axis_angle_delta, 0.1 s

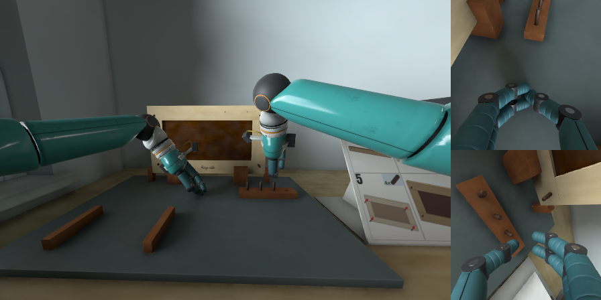R 634 -126 104, 55 -24 -80, 72 -34 60, 19, tips 0 -19 146, 12 17 147, -12 18 147. L 623 103 34, 12 -57 -81, -98 -19 -2, 0, tips 0 7 144, 12 -2 146, -12 0 142. Base. Head 3 10. Camera 200 4 237, 98 5 -18, 5 -100 0

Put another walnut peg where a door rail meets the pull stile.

right position: 0.1 0.0 -0.5; rotation: -0.61 0.45 0.65 9.3; gripper: 2.0; thumb: 0.0 0.0 0.1; index: 0.0 0.0 0.0; middle: 0.0 0.0 0.0
left position: -0.3 0.2 -1.5; rotation: 0.34 0.94 0.06 1.1; thumb: 0.0 -0.1 -0.1; index: 0.0 0.0 0.0; middle: 0.0 -0.4 0.3
base: 0.0 0.0 0.0
head: -0.1 0.0
